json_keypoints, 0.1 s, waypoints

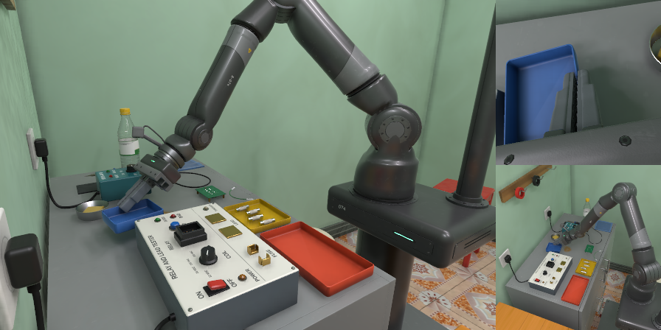R 674 -178 59, 79 15 -60, 18 -98 -1, 2. Camera 765 473 329, -50 -82 -29, -85 52 0
{"arm": {"points": [579.7, -196.2, 130.3, 672.3, -167.5, 58.7, 676.3, -189.4, 58.6]}}

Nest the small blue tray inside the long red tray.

{"arm": {"points": [576.4, -192.7, 163.1, 668.7, -163.5, 91.3, 672.9, -186.3, 91.1]}}
